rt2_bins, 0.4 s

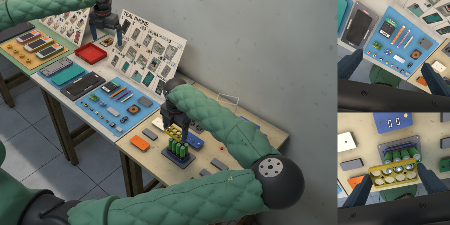R 604 -347 931, 0 1 -100, -36 -93 -1, 83. L 846 56 1096, 0 0 -100, 0 -100 0, 110. Camera -189 -636 1882, 66 26 -71, 37 -93 0

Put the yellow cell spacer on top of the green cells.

0 123 116 120 128 128 128 77 129 128 128 128 128 128 0
